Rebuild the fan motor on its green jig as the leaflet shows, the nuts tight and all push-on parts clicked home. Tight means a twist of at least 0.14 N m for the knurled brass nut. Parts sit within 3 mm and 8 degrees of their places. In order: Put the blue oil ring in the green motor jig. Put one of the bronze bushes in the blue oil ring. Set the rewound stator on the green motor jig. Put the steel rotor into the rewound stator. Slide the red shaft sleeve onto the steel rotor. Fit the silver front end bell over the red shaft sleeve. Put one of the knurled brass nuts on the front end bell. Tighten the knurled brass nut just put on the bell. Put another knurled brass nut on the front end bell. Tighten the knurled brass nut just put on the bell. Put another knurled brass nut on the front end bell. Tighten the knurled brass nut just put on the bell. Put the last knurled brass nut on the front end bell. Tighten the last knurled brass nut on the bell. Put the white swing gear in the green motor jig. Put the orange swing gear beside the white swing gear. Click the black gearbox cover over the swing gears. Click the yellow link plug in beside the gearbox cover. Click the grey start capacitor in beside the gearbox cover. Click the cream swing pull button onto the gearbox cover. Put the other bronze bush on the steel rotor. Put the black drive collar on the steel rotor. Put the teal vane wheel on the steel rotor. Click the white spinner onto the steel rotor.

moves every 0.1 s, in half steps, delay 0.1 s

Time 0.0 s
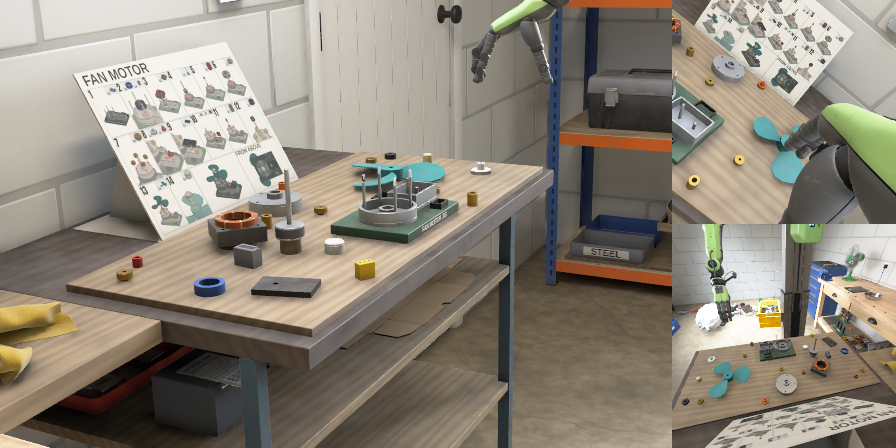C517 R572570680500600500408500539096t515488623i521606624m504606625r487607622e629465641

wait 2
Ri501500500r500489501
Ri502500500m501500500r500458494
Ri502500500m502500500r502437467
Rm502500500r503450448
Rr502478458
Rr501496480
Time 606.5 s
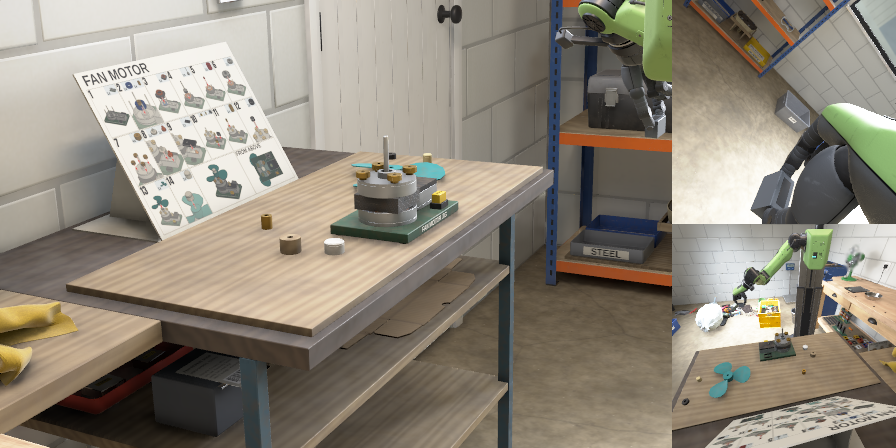C517 R630582642524597490563493577018t515524624i515570625m507545563r490543556e654556572

B500500438
B500500446
B500500454
B500500462
R498500500t502516497r500501500 B500500470
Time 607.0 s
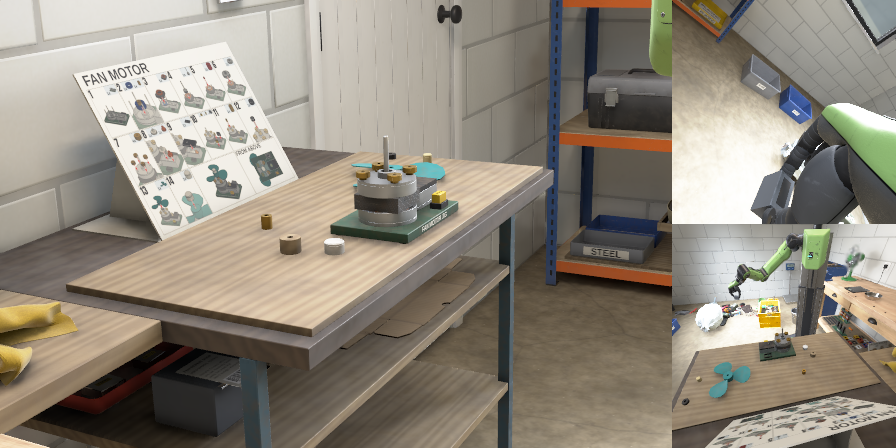C517 R662582633521597485576493564018t515524624i515570625m507545563r490543556e669556562

B500500479
B500500488
R496498499500498500500 B503500496
B514500500
R498500502 B530500501
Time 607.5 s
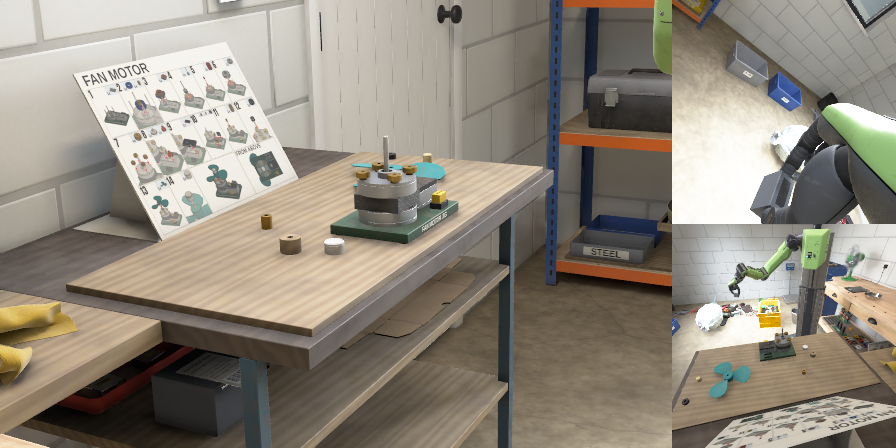C517 R672582629520597484580493559018t516524624i515570625m507545563r490543556e675556558

B545500500
B553500500
B554500499
B548500499
B536500499
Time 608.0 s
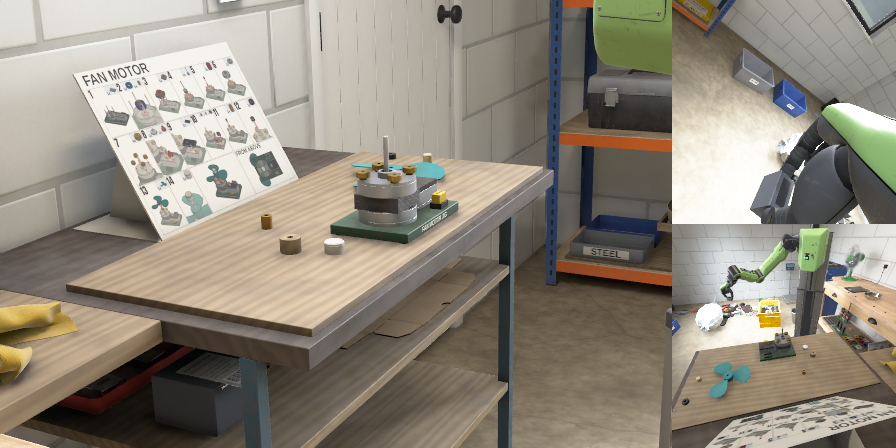C517 R662582650520597484580493559018t516524624i515570625m507545563r490544556e665556578

B520500500
B506500503
B500500510
B499500521
B499500533
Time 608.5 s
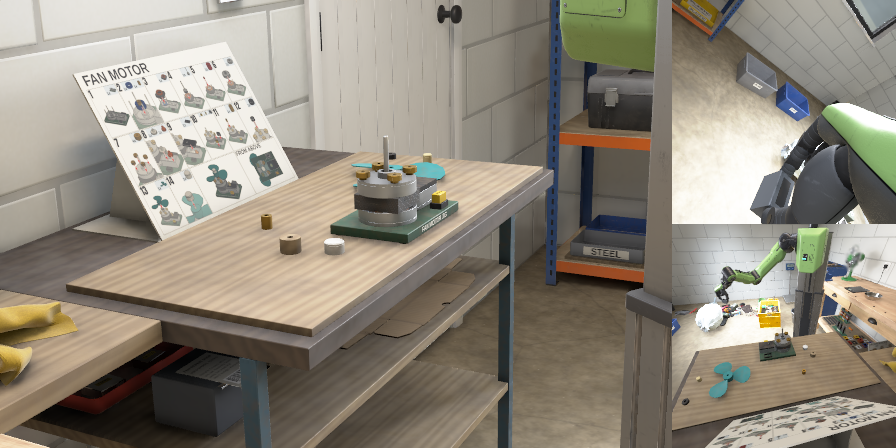C517 R655582659520597485579493561018t516524624i515570625m507545563r490544556e658556588

B500500543
R496500501 B500500552
B500500559
R498498498 B500500566
B500500572
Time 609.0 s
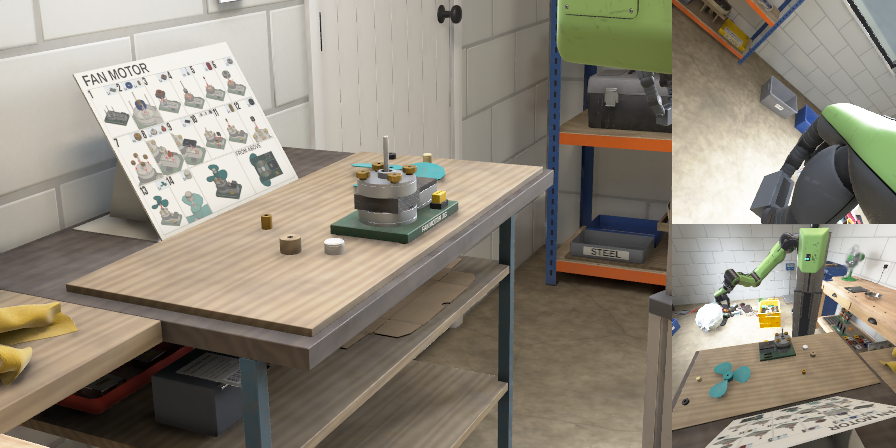C517 R630582668522597488569493572018t516524624i515570625m507545563r490544556e644556598

B500500577
B500500580
B500500582
B500500582
B500500582
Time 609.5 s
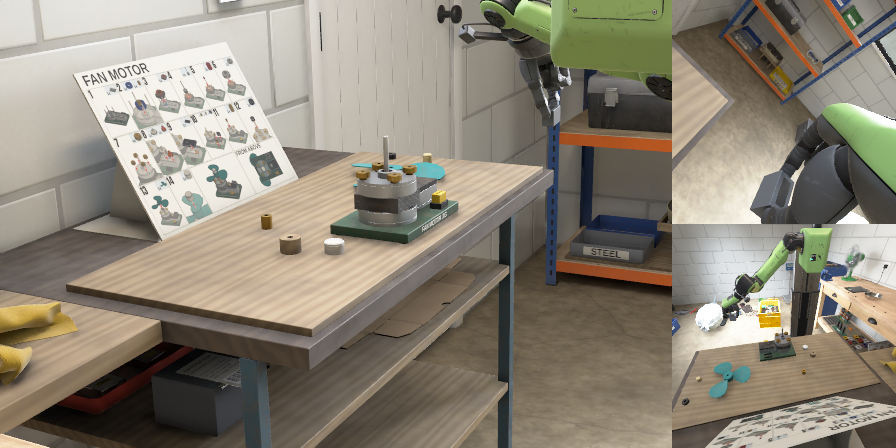C517 R582582673525597494546493589018t516524624i515570625m507545563r490544556e616556610

R498500500 B500500579
B500500575
B500500569
B500500563
R500498500500500500500 B500500555
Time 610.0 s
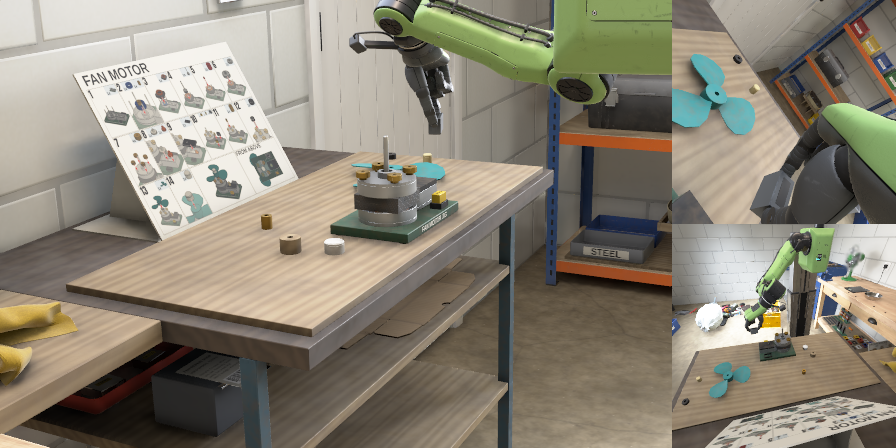C517 R530582663525597502517493598018t516524624i515570625m507545563r490544556e580556613

B500500546
R502500500 B500500536
B500500527
B500500516
R502500500
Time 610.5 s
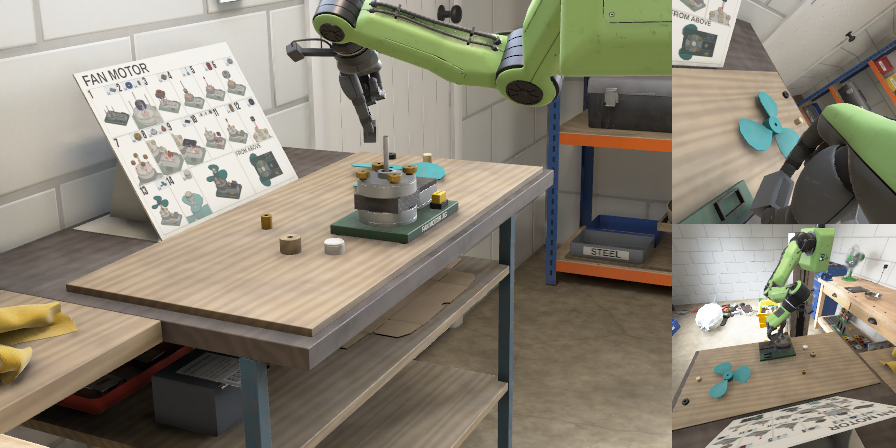C517 R509582654525597506503493600018t516524624i515570625m507545563r490544556e567556611

hold
hold
hold
hold
R508502511500506498500
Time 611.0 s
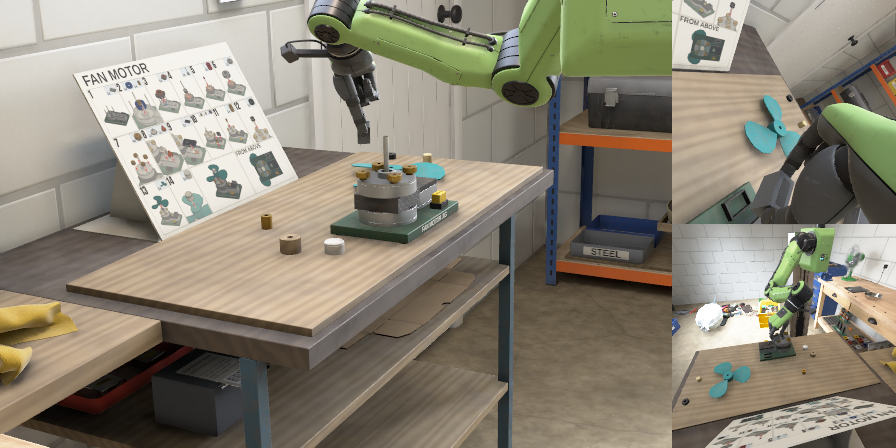C517 R508582653525597506502493600018t516524624i515570625m507545563r490544556e566556611

R520506525500514498500
R525518532500524498500
R525528532498530500500
R520532527496532499500
R515530523494532501500
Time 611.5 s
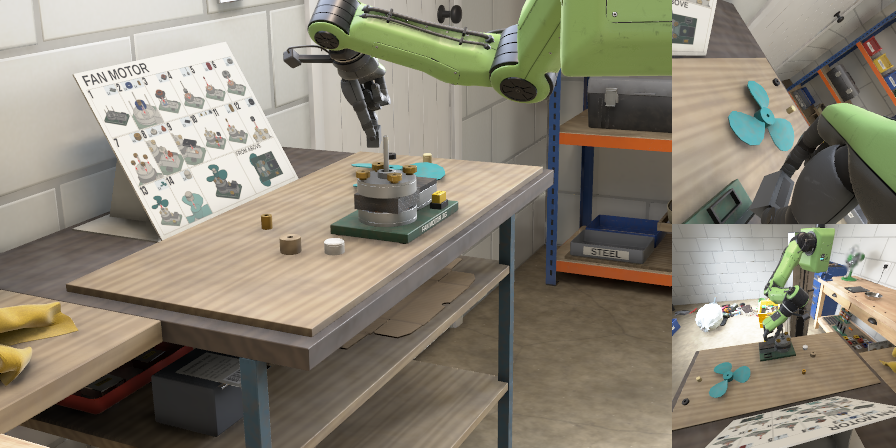C517 R513587660527596500521494598018t516524624i515570625m507545563r490544556e564554612

R514532516494532501500
R510532512495532503500
R507538509495528503500
R505544507495522503500
R504550503
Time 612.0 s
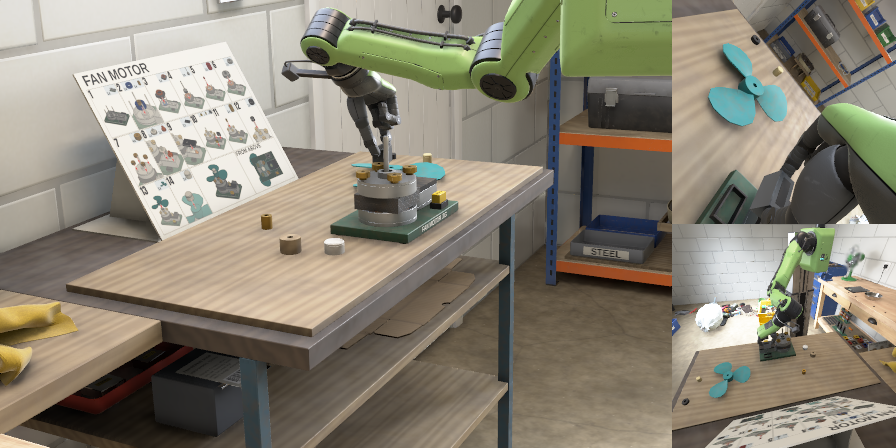C517 R516595663524596489545499589018t516524624i515570625m507545563r490544556e559554611

R502548500500500502500
R500538500500496502500t500516496
R500526500
R500514498
R500506498
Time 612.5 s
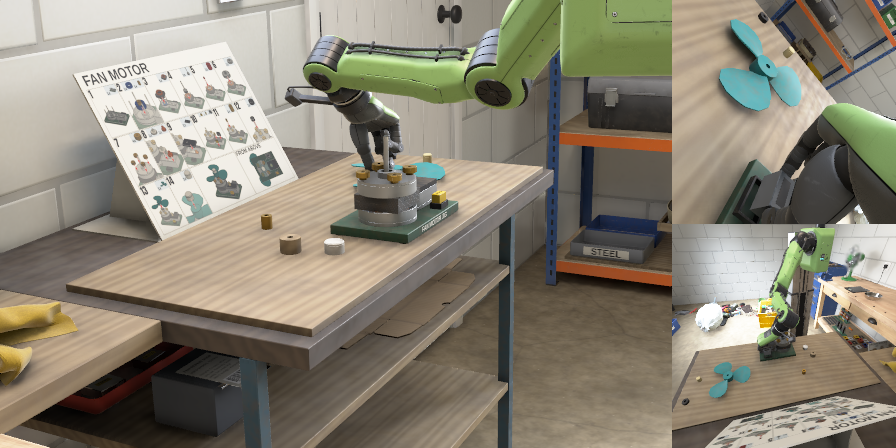C517 R516606663522597486548502588018t515524624i515570625m507545563r490544556e557556608

hold
hold
R498500502500502502500
R496500501500504502500
hold
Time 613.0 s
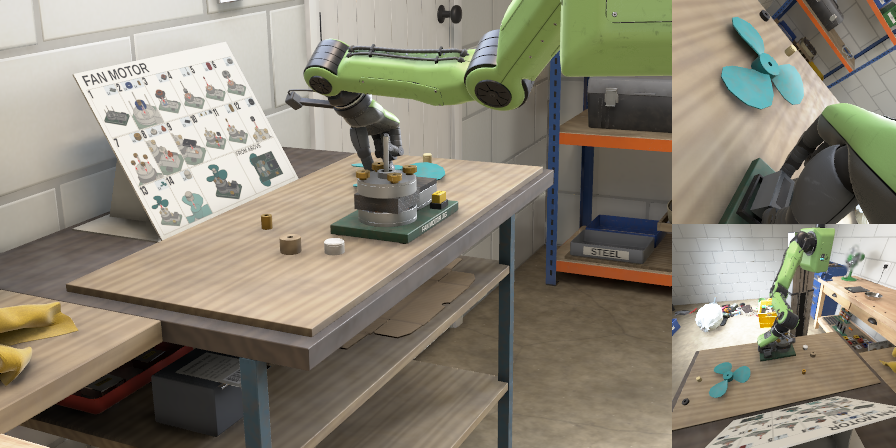C517 R516607663521597486549502587018t515524624i515570625m507545563r490544556e557556608

hold
R500500500
R500504500
R500506500
R500506500
R500506500t502516496
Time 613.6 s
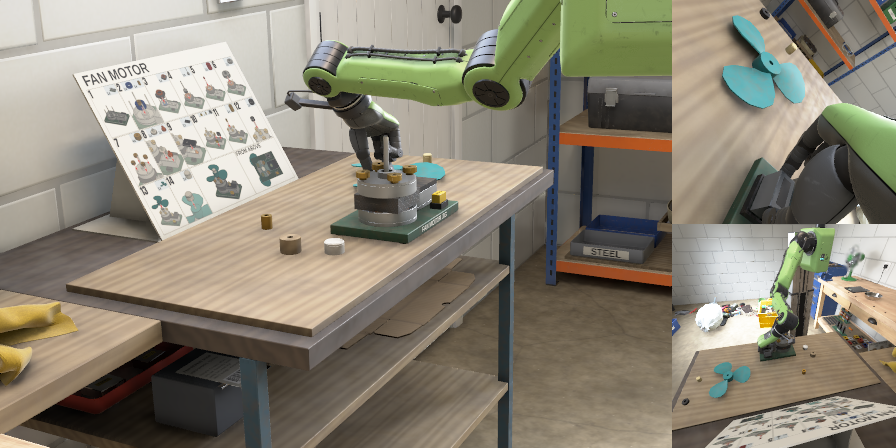C517 R516608663520597486550502587018t515524624i515570625m507545563r490544556e556556608

R500506498
R500508500500502500500
R500510500
R500508500500500500500
hold
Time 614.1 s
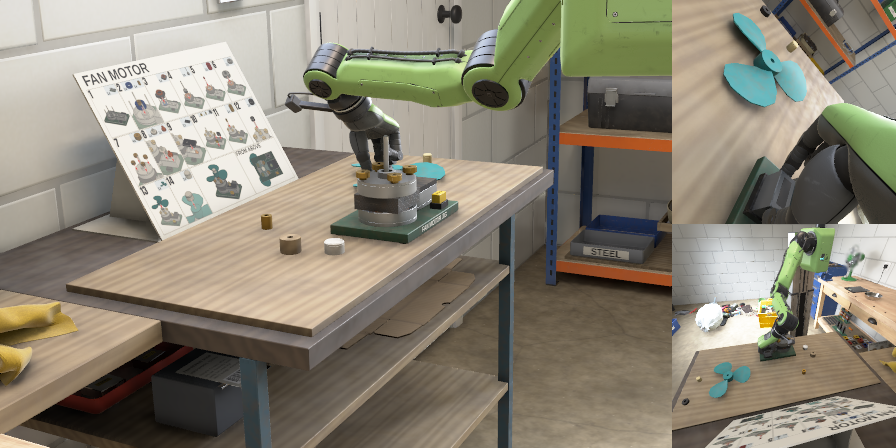C517 R516609663520597485550503586018t515524624i515570625m507545563r490544556e556556608

hold
R500510500t503525492i503475492m500499501
R500512500t505533488i505468488
R500514500t505534487i506468487
R502516500500500500500t505534487i506466487m500500499
R502518500
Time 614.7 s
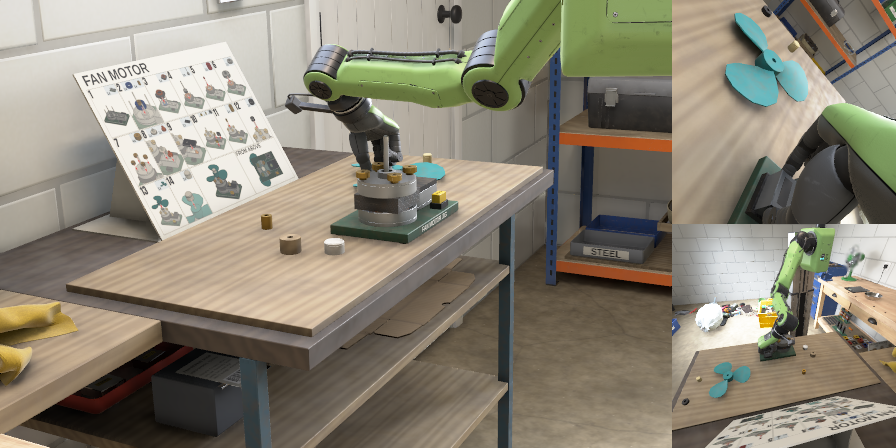C517 R515609663519597486550503587017t515525624i514569625m507544563r490544556e556556608

R502522498498500500500
R502524500
R502526500
hold
hold
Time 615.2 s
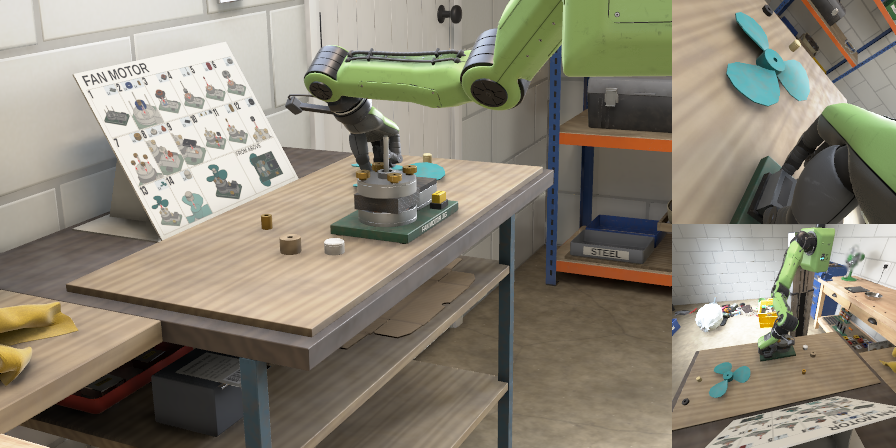C517 R515610663519597485550503586017t514525624i515570625m507545562r490544556e555556608

hold
R502528500
R502530500
R502532500498500500500
R502534500
R502528500
hold
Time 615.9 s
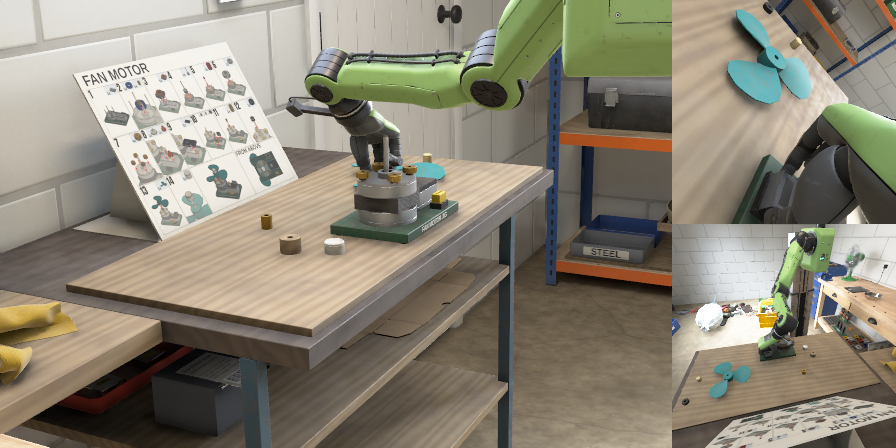C517 R515611663518597485550503586017t514525624i515569625m507545562r490544556e555556608

R500528500498498500500
hold
hold
R500522502
R500516502498502498500
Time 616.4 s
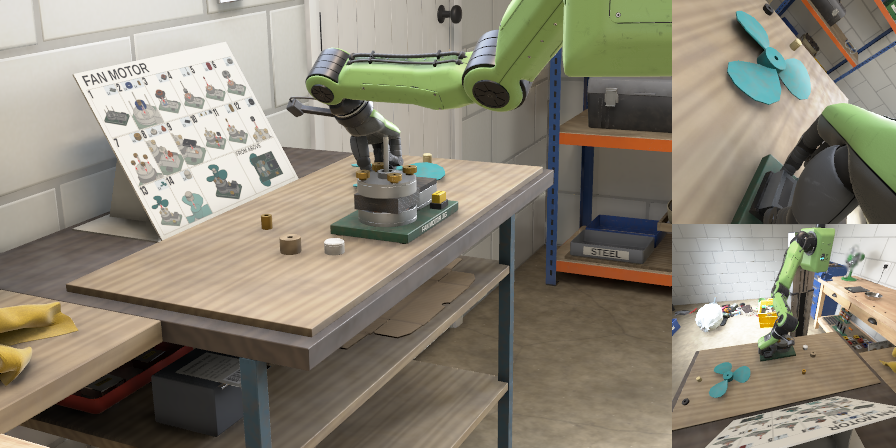C517 R515611663518597486550503587017t514525624i515569625m507545562r490544556e556556607

R500512502
R500508502498502500500t503527491i504474491
Rt501509498i501491498
R500508500t500499500i500501500
Rt500498500i500502500
